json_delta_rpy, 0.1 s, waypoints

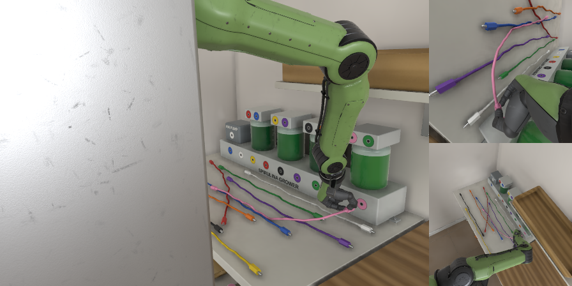R 99 -702 52, -34 -67 -66, 87 3 -48, 3, tips 19 33 108, 18 56 110, 6 45 63, -10 43 56. Base. Camera -416 31 508, 83 -49 -28, -53 -85 -6

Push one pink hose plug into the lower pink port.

{"arm": {"position": {"x": -0.1, "y": -17.6, "z": -2.2}, "rotation": {"roll": 0.6, "pitch": -1.5, "yaw": 2.2}, "grip": 0.00, "thumb": {"thumb_x": 1.7, "thumb_y": 25.8, "thumb_z": -19.1}, "index": {"index_x": 6.9, "index_y": -27.2, "index_z": -22.9}, "middle": {"middle_x": 0.0, "middle_y": 0.0, "middle_z": -0.1}, "ring": {"ring_x": 0.0, "ring_y": 0.1, "ring_z": 0.0}}, "base": {"forward": -0.2, "left": 0.0, "turn_left": 0.0}}
